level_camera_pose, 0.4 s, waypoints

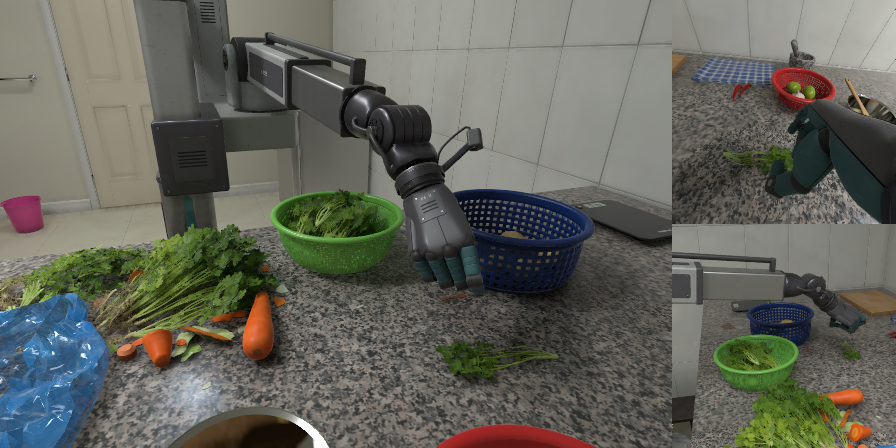R 180 265 427, 47 88 -5, -13 2 -99, 24, tips 16 18 106, 16 79 105, 7 36 87, -9 32 79, -18 33 70. Camera 375, 0 39 92, 100 0 0
R545566357547588495487502401024t500500500i500500500m500500500r500500500l500500500

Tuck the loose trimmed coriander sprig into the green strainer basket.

R559581353537593502504501400025r500499499l500500501
